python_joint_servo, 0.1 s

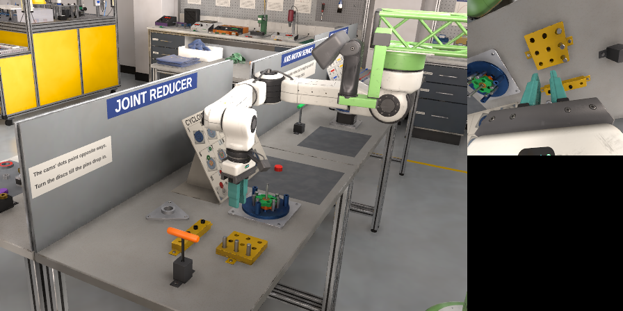R joints 9 89 -93 96 -91 87 -76, 689 308 987, -1 -1 -100, 29 96 -1, 22. Torso joints 435. Base. Camera 364 1418 1570, 27 -89 -36, -95 -31 4
arm.servo_j([0.152, 1.561, -1.630, 1.678, -1.582, 1.522, -1.324])
arm.gripper.move(0.022)
torso.move(0.435)
base.move(0.000, 0.000, 0.000)

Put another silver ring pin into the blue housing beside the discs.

arm.servo_j([0.046, 1.530, -1.654, 1.541, -1.612, 1.487, -1.431])
